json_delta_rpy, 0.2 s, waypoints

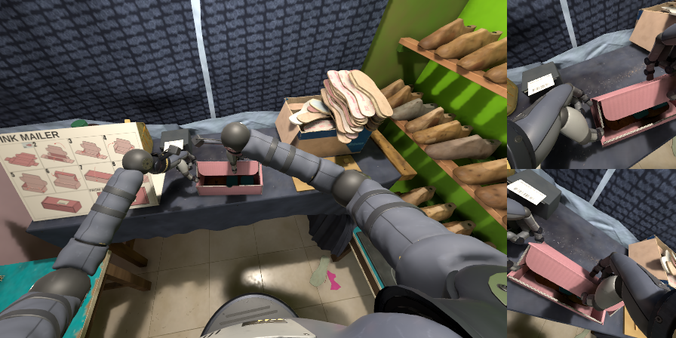R 577 -26 867, -8 4 -100, 98 -15 -9, 21, tips 15 22 124, 15 72 125, 7 44 73, -10 40 65, -21 39 59. L 601 116 826, -10 -46 -88, -99 14 4, 34, tips 15 -13 124, 15 -80 126, 6 -44 74, -10 -40 66, -21 -39 59. Base. Head -10 50. Camera 123 -13 1377, 64 -11 -76, -17 -98 0

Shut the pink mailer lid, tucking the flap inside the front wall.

{"right": {"position": {"x": -1.8, "y": 0.2, "z": -10.1}, "rotation": {"roll": -0.5, "pitch": -0.1, "yaw": 0.0}, "grip": 0.07, "thumb": {"thumb_x": 0.6, "thumb_y": 7.2, "thumb_z": -0.9}, "index": {"index_x": 0.7, "index_y": -7.6, "index_z": -0.7}, "middle": {"middle_x": 0.0, "middle_y": 0.0, "middle_z": -3.0}, "ring": {"ring_x": 0.0, "ring_y": 0.0, "ring_z": -3.0}, "little": {"little_x": 1.0, "little_y": 0.0, "little_z": -2.3}}, "left": {"position": {"x": -1.3, "y": -0.2, "z": -10.4}, "rotation": {"roll": 0.5, "pitch": 1.7, "yaw": -0.2}, "grip": 0.36, "thumb": {"thumb_x": -0.6, "thumb_y": -0.6, "thumb_z": 0.0}, "index": {"index_x": -1.0, "index_y": -3.0, "index_z": 0.0}, "middle": {"middle_x": 0.0, "middle_y": 0.0, "middle_z": 0.1}, "ring": {"ring_x": 0.0, "ring_y": 0.1, "ring_z": -0.5}, "little": {"little_x": -0.6, "little_y": -0.1, "little_z": -0.4}}, "base": {"forward": -0.1, "left": 0.0, "turn_left": 0.0}}
